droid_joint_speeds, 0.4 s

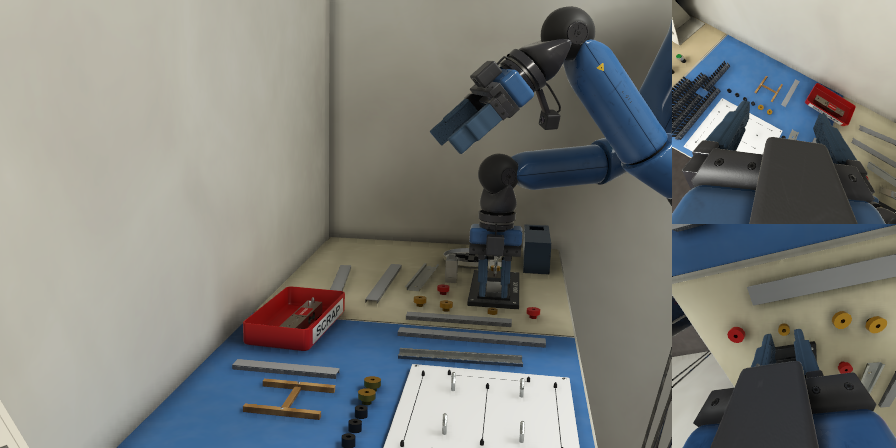R joints -38 19 69 0 -87 -58, 450 71 47, 0 0 -100, 99 10 0, 30. L joints 26 2 140 0 -93 0, 480 409 371, 68 33 -66, 44 -90 0, 94. Torso joints 839. Base. Camera 266 1575 497, 31 -93 -21, -95 -32 0

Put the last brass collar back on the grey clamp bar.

[0.00, 0.03, -0.20, 0.00, 0.16, 0.00, 0.68, 0.00, 0.00, 0.00, 0.00, 0.00, 0.00, 0.00, 0.000, 0.000, 0.000, 0.000]
